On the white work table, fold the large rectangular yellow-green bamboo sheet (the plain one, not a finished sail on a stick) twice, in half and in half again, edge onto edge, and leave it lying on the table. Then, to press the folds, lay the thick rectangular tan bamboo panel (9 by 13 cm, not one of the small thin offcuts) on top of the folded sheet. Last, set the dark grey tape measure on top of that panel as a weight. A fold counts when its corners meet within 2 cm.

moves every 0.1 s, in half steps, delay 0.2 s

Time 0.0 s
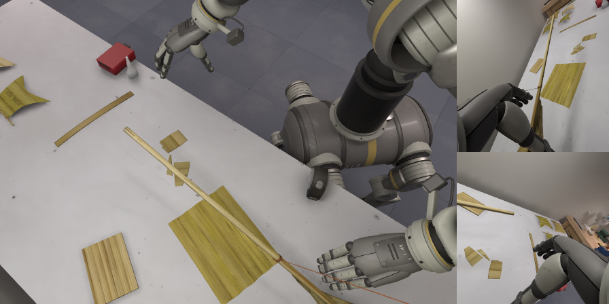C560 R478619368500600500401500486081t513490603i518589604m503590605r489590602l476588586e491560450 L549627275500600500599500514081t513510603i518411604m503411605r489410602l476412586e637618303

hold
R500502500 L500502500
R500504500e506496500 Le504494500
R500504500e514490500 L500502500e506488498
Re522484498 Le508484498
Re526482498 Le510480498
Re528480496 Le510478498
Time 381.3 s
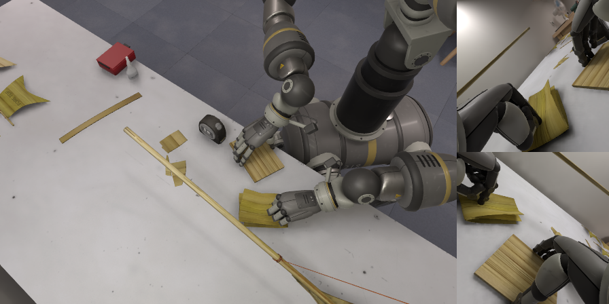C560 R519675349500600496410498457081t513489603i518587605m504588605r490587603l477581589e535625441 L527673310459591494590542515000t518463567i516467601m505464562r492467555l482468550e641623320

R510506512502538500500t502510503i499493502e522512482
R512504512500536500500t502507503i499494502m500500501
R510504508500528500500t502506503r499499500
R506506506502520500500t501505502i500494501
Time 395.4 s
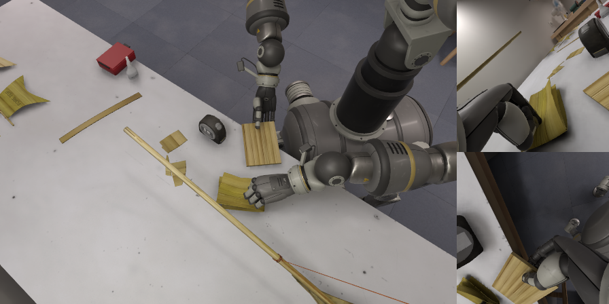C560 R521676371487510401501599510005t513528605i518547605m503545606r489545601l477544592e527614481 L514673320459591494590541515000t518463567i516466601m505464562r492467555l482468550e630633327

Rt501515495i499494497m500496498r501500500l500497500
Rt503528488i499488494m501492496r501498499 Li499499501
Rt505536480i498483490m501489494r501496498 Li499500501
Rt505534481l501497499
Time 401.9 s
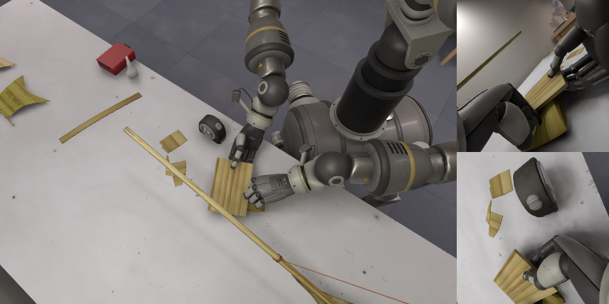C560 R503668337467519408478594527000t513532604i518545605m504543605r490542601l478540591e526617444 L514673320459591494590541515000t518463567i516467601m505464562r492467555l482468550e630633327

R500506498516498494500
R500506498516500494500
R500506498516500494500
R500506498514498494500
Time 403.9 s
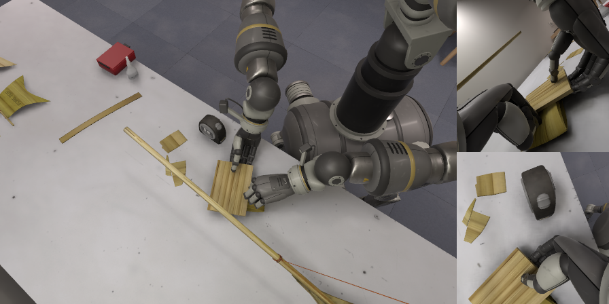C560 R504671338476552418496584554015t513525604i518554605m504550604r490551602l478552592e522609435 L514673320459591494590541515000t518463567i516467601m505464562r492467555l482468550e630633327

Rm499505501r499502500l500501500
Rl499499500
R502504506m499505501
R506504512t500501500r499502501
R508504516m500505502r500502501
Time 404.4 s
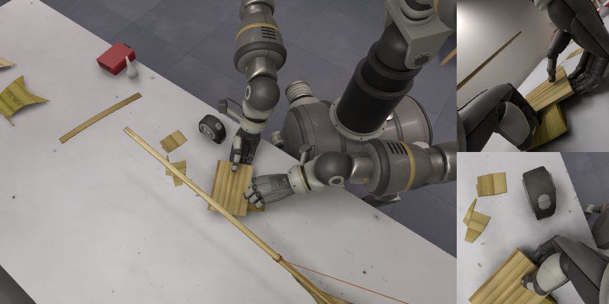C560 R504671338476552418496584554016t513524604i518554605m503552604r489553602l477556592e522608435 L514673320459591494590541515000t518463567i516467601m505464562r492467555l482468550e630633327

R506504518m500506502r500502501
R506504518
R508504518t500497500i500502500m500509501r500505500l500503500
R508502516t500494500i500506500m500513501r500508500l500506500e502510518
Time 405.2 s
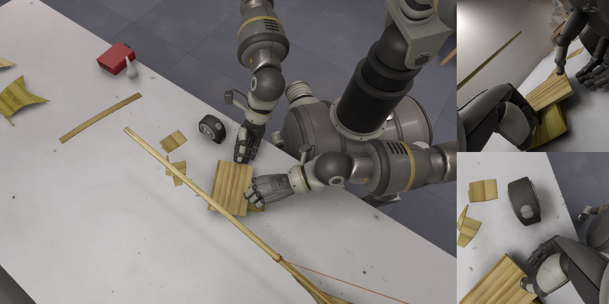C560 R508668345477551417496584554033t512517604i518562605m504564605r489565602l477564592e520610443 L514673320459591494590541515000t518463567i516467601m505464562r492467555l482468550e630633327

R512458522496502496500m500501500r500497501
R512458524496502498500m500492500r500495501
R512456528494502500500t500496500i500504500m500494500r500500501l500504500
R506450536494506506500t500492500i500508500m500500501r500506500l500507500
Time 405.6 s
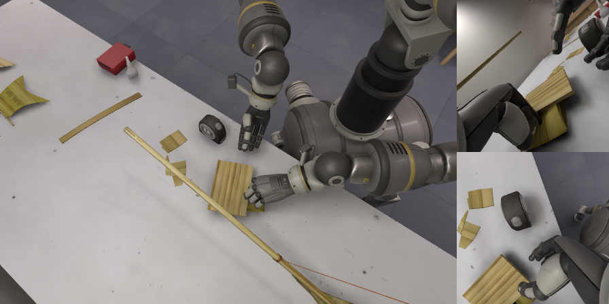C560 R511661349477550416498586551043t512514604i518565605m503575605r489568602l477567592e518607450 L514673320459591494590541515000t518463567i516467601m505464562r492467555l482468550e630633327

R502448546496508510500t500489500i500510500m500506500r500509500l501507500
R499444552498510514500t500488500i500511500m500509500r500511500l501507499
R497442558498512518500t500490500i500510500m500509500r500510500l500508497
R497444558496514518500i500506500
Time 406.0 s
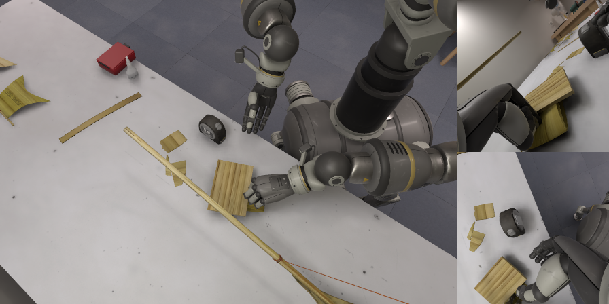C560 R512648360469545416495587548059t512504604i518575605m503575605r489576603l477576591e515604460 L514673320459591494590541515000t518463567i516467601m505464562r492467555l482468550e630633327

R497450554496512516500
R496462538498510514500
R496476524500506508500
R498490510500502504500
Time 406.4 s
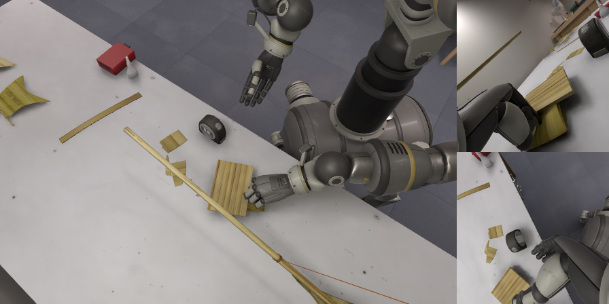C560 R511636371456538419488587547071t512497604i518581605m503581605r489582602l477580590e514600469 L514673320459591494590541515000t518463567i516467601m505464562r492467555l482468550e630633327

hold
hold
hold
hold
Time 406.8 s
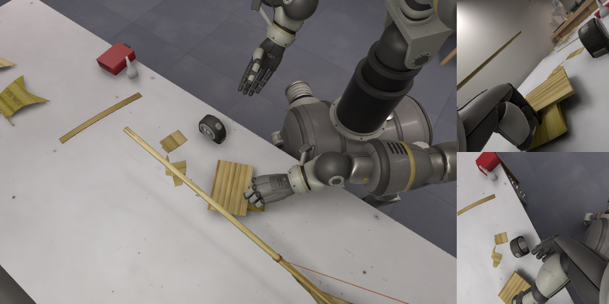C560 R511635373455537419487587547071t512497604i518581605m503581605r489582602l477580590e514600470 L514673320459591494590541515000t518463567i516467601m505464562r492467555l482468550e630633327

hold
R498500500498504498500 Li500498501
R496500500496508496500
R492502498492512494500
R490502496490518490500e500504498
R488502498486524488500e498500496
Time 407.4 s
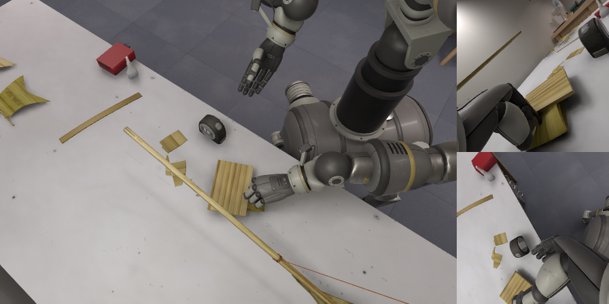C560 R510635373451536420492589545071t512497604i518581605m503581605r489582602l477580590e515601470 L514673320459591494590541515000t518463567i516467601m505464562r492467555l482468550e630633327

R486502498484528486500e500500498 Li499498501
R482504498482534482500e502502498
R482504498478538480500e500502496
R482506498476542478500e500502498
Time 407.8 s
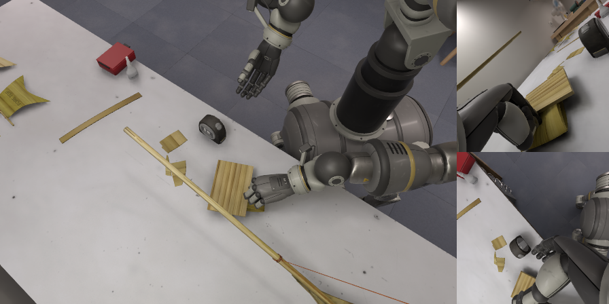C560 R506635373439533428511594534071t512497604i518581605m503581605r489582602l477580590e515601469 L514673320459591494590541515000t518463567i516467601m505464562r492467555l482468550e630633327

R478506500474546476500e502504498
R480506498472550474500e502504496
R480510498470554472500e502504496
R480510498468556470500e502504496
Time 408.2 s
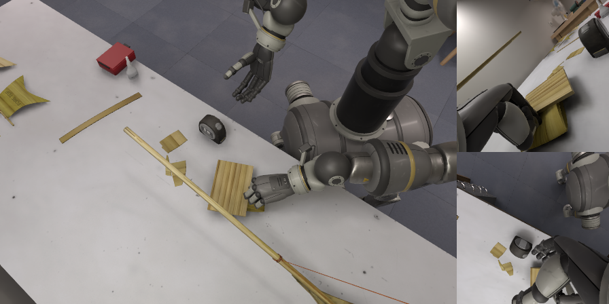C560 R501637373420533449537593502071t512497604i518581605m503581605r489582602l477580590e515602468 L514673320459591494590541515000t518463567i516467601m505464562r492467555l482468550e630633327

R482510498466558468500e500504496
R482512498466560466500e500504496
R482512496466562466500e502504496
R486512496466562464500e502504494
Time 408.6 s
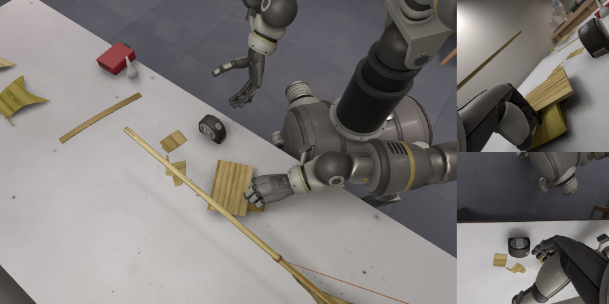C560 R497639374413544478549577459071t512497604i518581605m503581605r489582602l477580590e515603468 L514673320459591494590541515000t518463567i516467601m505464562r492467555l482468550e630633327

R488512494466564464500e502504496 Li499497501
R486512492466564464500e502504496
R488510490464562462500e502504496
R490510490466562462500e502504498 Li499498501
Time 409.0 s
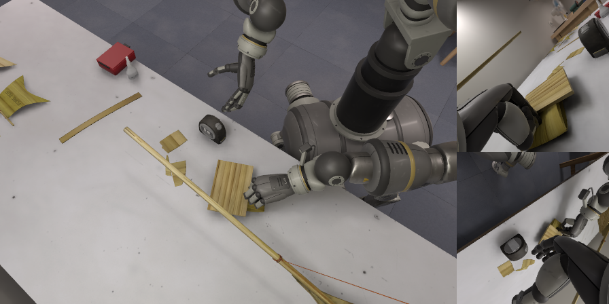C560 R495642374421561501540552425071t512497604i518581605m503581605r489582602l477580590e516604466 L514673320459591494590541515000t518463567i516467601m505464562r492467555l482468550e630633327

R490508488466560464500e502504496
R492508486468558464500e502504498 Li500499501
R492506486470556464500e502504496
R490504486470552466500e502504496 Li500499500
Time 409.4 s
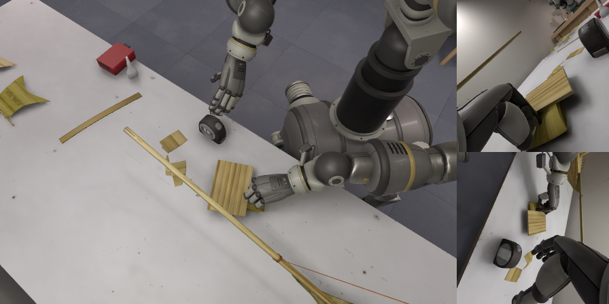C560 R493645371449585514505519402071t512497604i518581605m503581605r489582602l477580590e516605465 L514673320459591494590541515000t518463567i516467601m505464562r492467555l482468550e630633327

R490502486472548468500e502504498 Li500499500
R490502486474546470500e502502498
R492500486476542474500e500502496 Li500500501
R492500488480538476500e500504498
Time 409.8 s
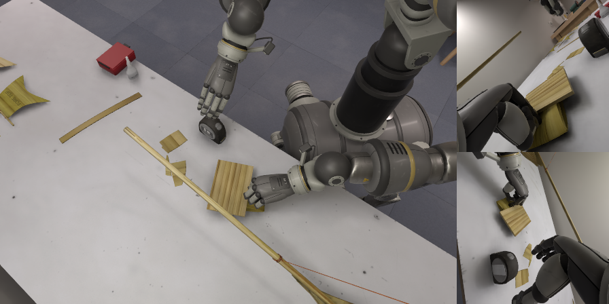C560 R492645368472596510475503403071t512497604i518581605m503581605r489582602l477580590e517605465 L514673320459591494590541515000t518463567i516467601m505464562r492467555l482468550e630633327

R492502490482532478500e502504498 Li500501500
R492500490484526480500e502502498
R494498492488522484500e502500498
R494500494490518488500e500502498 Li499499500
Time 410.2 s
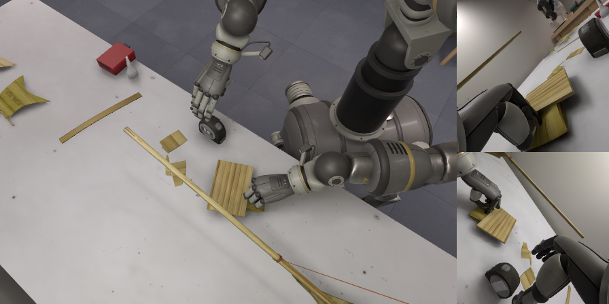C560 R491645366490600501452496413071t512497604i518581605m503581605r489582602l477580590e517606464 L514673320459591494590541515000t518463567i516468601m505464562r492467555l482468550e630633327

R496500494492512492500
R496502498496508496500
R498500498
hold
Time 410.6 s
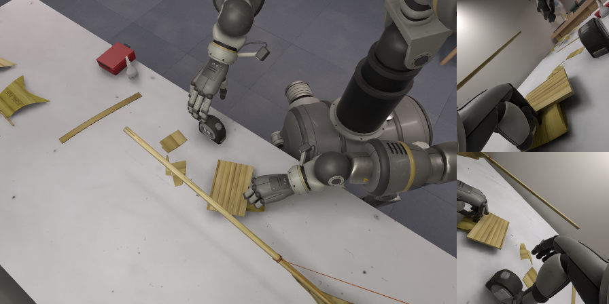C560 R491645365497600496442494418071t512497604i518581605m503581605r489582602l477580590e517607464 L514673320459591494590541515000t518463567i516467601m505464562r492467555l482468550e630633327

hold
R500512500t500503500i500498500m500499500l499500500
R500524500t500504501r500496500
R500542500t501514501i500492501m500497500
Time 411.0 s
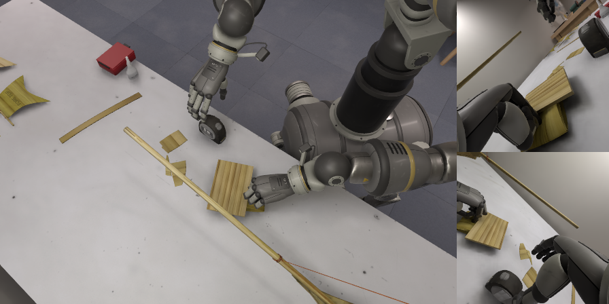C560 R491646365497600496442494419070t512498604i518581605m503581605r489582602l477579590e517607464 L514673320459591494590541515000t518463567i516467601m505464562r492467555l482468550e630633327

R498556500500502500500t500503500i500497500r500498500l500499500 Li500501500
R500560498t500502500i500495500m500495500r500497500l500497501e514518496
R500554498500502500500t500499500m500495500r500496500
R498544500500502500500t500501500m500495500
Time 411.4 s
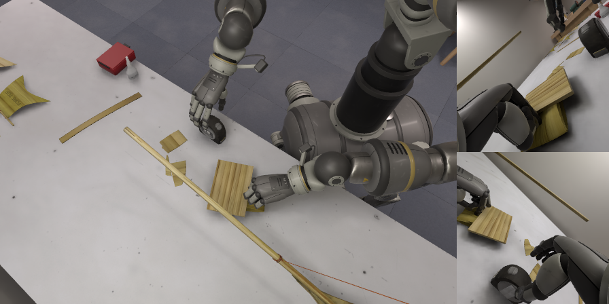C560 R491657365497600496442494419059t513505605i518575605m503578605r489579602l477575592e520611463 L514673320459591494590541515000t518463567i516468601m505464562r492467555l482468550e630633327

R498536500500504500500t500507500i500497500m500499500r500496500
R500528500t500498500i500499500m500499500r500499500
R500522500t500500499i500499500m500499500r500499500
R500512500i500501500 Li500499500
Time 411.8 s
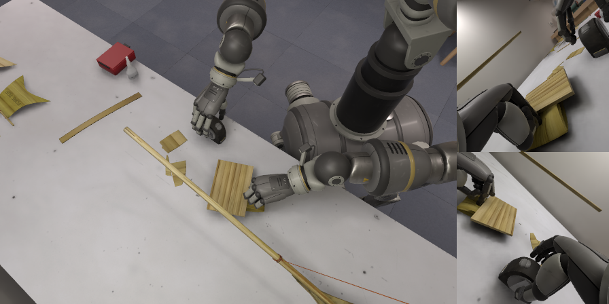C560 R491665365496600496440494420054t513507605i518572605m503574605r489574602l477573592e523614462 L514673320459591494590541515000t518463567i516468601m505464562r492467555l482468550e630633327

hold
hold
R498502500t500504500i500496500m500497500r500497500l500499500
Rt500507501i500492500m500493500r500494500l500495500
Rt500510501i500489500m500490500r500491500l500492499
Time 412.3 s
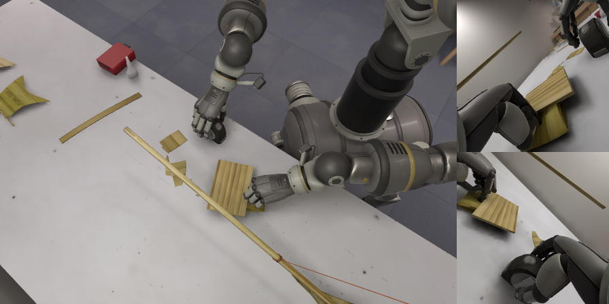C560 R491666365496600496440494420053t513507604i518572605m503572605r489573602l477573592e523615462 L514673320459591494590541515000t518463567i516467601m505464562r492467555l482468550e630633327

Rt500511500i500489500m500489500r500489500l499494499
Rt500510500i500489500m500489500r500489500 Li500501500
Rt500510500i500492500m500489500r500488500l499496499
Rt500498500i500500499m500494500r500494500l500493500
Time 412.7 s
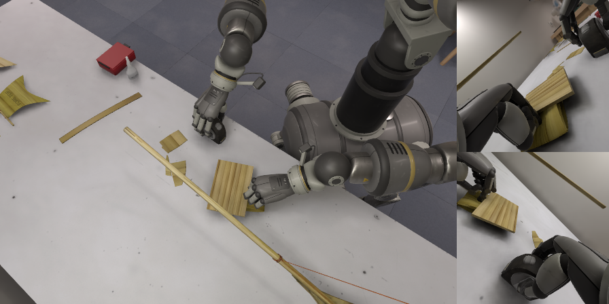C560 R491666365496600496440494420032t513517605i518560605m503562606r489563603l477564592e523615462 L514673320459591494590541515000t518463567i516467601m505464562r492467555l482468550e630633327

Rt501512497i500494498m500498498r500498499l500491500
Rt502525491i499488496m500496497r500496499
Rt503535486i499483495m500494496
R500500498t502532487m500492497l501497499
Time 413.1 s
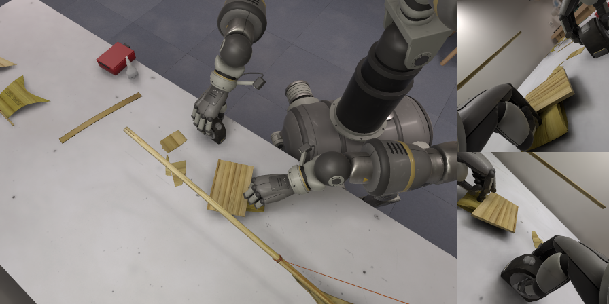C560 R491666365497600496440494420027t514518605i518558605m503558605r489557602l476556592e523615462 L514673320459591494590541515000t518463567i516468601m505464562r492467555l482468550e630633327

Rt501532488i500481494m501491497r501495499
Rt500531488i500480494
hold
Rl500499500
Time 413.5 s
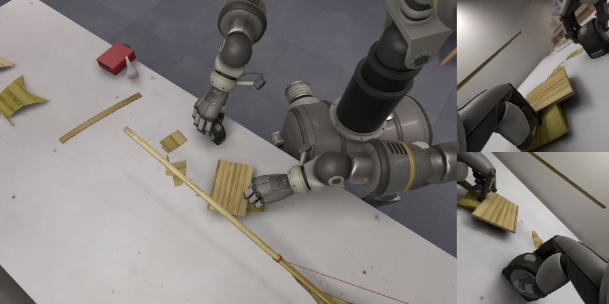C560 R491666365496600496440494420026t515520604i517559605m503558605r489556603l477555592e523615462 L514673320459591494590541515000t518463567i516468601m505464562r492467555l482468550e630633327

Li500499500
hold
R500498500t499532487
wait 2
R498488500 Li500501500
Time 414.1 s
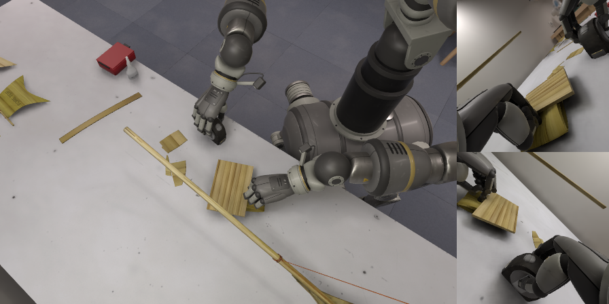C560 R491666365497600496440494420026t515519605i517558605m504557605r490556603l476555592e523615462 L514673320459591494590541515000t518463567i516467601m505464562r492467555l482468550e630633327

R498476498
R500462492500498500500t498532487r500495498l501498500
R502454486500494498500 Li500501500
R504448472500486500500
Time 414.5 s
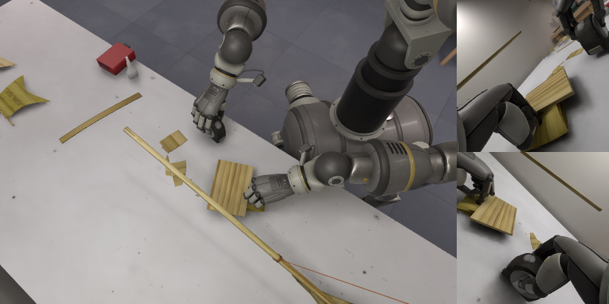C560 R491660364497600495441494420026t514519605i517558605m504557605r489556602l477555592e522613462 L514673320459591494590541515000t518463567i516468601m505464562r492467555l482468550e630633327

R506454458502478500500
R507472444500470500500
R507490436500466500500e481470448
R509498434500464500500 Li499500500
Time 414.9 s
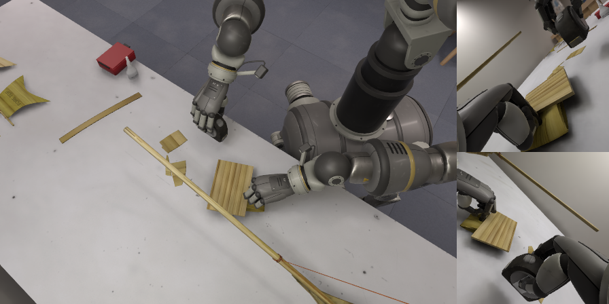C560 R492653355498600495454495412026t514519605i517558605m504557605r489556602l477555592e518608456 L514673320459591494590541515000t518463567i516468601m505464562r492467555l482468550e630633327

R507498434500462500500 Li500499500
R507500434500462500500 Li499499500
R509500434500464500500t498532487r501496499e499472428 Li499498500
R509502440500466500500e501468430 Li499499501
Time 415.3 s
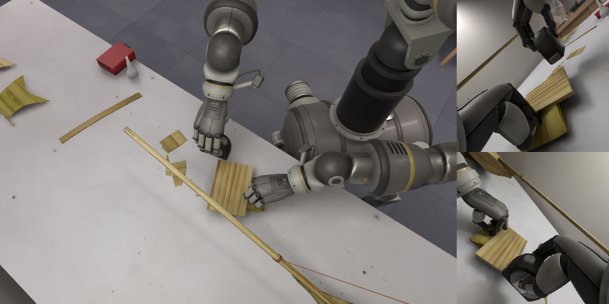C560 R494653339499600495484495401026t514519605i517558605m504557605r489556602l477555592e516602441 L514673320459591493590541515000t518463567i516467601m505464562r492467555l482468550e630633327

R507502446500470500500e509478434
R510506458500478500500e515494448
R512508472500486500500e516502464
R512510480498492500500e514502474
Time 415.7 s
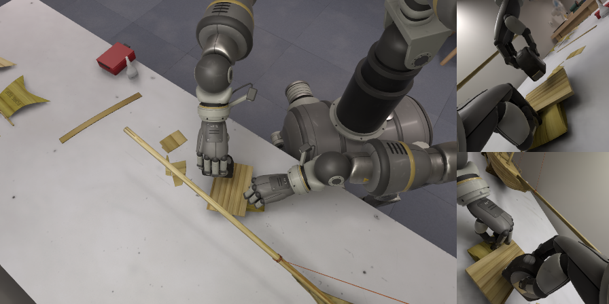C560 R496653329500600495502495400026t513519605i517558605m504557605r490556602l477555592e518598427 L514673320459591494590541515000t518463567i516468601m505464562r492467555l482468550e630633327

R512510480498494500500
R512512482500494500500
R510510484500494500500 Li499498500
R506506490
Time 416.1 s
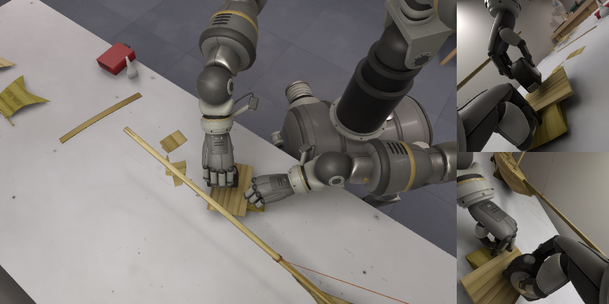C560 R499656325501600495508494400026t513519605i517558605m504557605r490556602l477555592e521599422 L514673320459591494590541515000t518463567i516467601m505464562r492467555l482468550e630633327

Li499496501
hold
Li499497502
Li499498501
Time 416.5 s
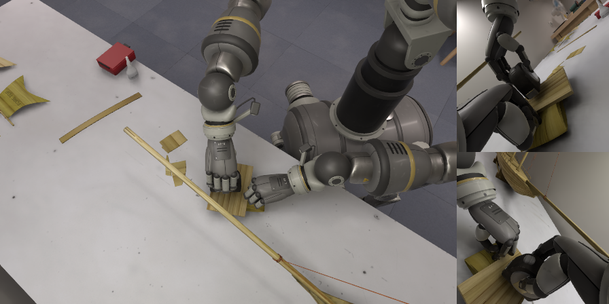C560 R500657324501600494509494401026t513519605i517558605m504557605r490556602l477555592e522599420 L514673320459591494590541515000t518463567i516466601m505464562r492467555l482468550e630633327

Li499499501
R502502500t497532487i500482494
R506508498 Li499499501
R510510498 Li499499500
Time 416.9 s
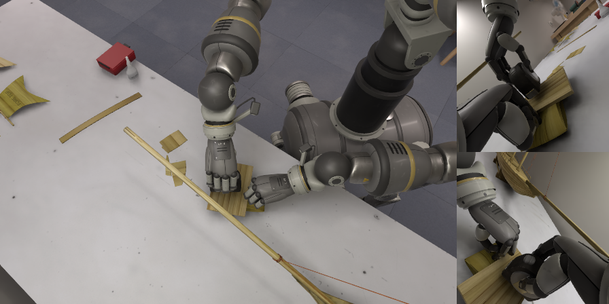C560 R500657324501600494509494401026t513519605i518558605m504557605r490556602l477555592e522599420 L514673320459591494590541515000t518463567i516467601m505464562r492467555l482468550e630633327

R508510496
R504510498
R502510498t499532488i499483495m500493498l501497499 Li499500501
R500508500
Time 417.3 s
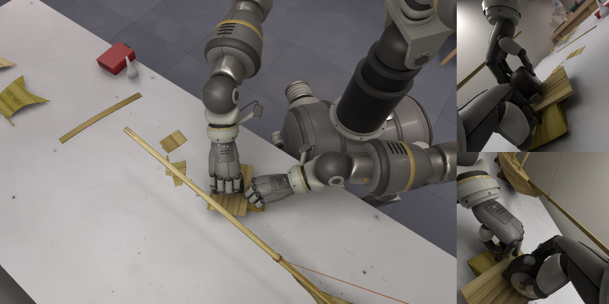C560 R502659323501600494509494401026t512518604i518557605m504557605r490557603l477556592e523600420 L514673320459591494590541515000t518463567i516467601m505464562r492467555l482468550e630633327

R500506500 Li500501500
R500504500 Li500501499
Rt500533487l501498500
Li499499500
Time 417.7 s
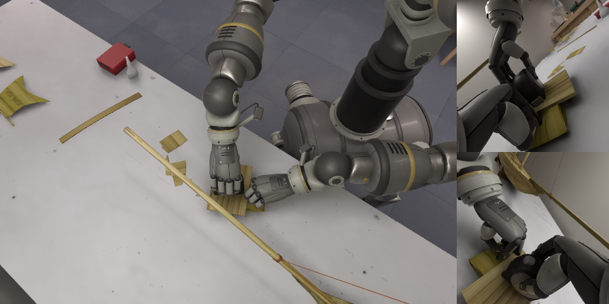C560 R502661323501600494509494401026t512518605i518557605m503557605r490557603l477556592e524601419 L514673320459591494590541515000t518463567i516468601m505464562r492467555l482468550e630633327

Li499498501
hold
R500502498
R500504496t500525492i499487496m500494498r500496499l500498500
Rt500509498i500496499m500498499r500499500l500499500
Rt500499500i500501500m500501500r500501500l500501500
